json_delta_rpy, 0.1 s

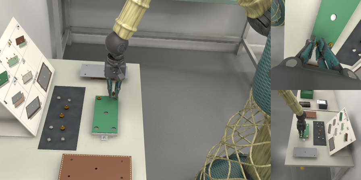R 687 -337 65, 0 -1 -100, 92 -40 1, 11. Base. Camera 1141 586 918, -40 -66 -63, -89 45 9

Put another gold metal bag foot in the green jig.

{"arm": {"position": {"x": -0.5, "y": 0.8, "z": -6.0}, "grip": 0.00}}
